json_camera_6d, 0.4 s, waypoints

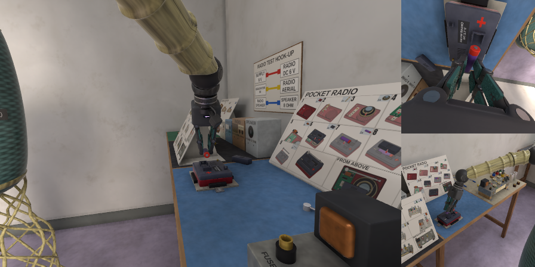R 16 38 635, 1 85 53, -100 5 -5, 16. Camera 239, -5 -99 -15
{"arm": {"position": [0.016, 0.038, 0.635], "rotation": [0.063, 0.532, -0.844, -0.998, 0.045, -0.046], "gripper": 0.016}}

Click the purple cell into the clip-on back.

{"arm": {"position": [0.011, 0.054, 0.627], "rotation": [0.179, 0.550, -0.816, -0.983, 0.075, -0.165], "gripper": 0.000}}
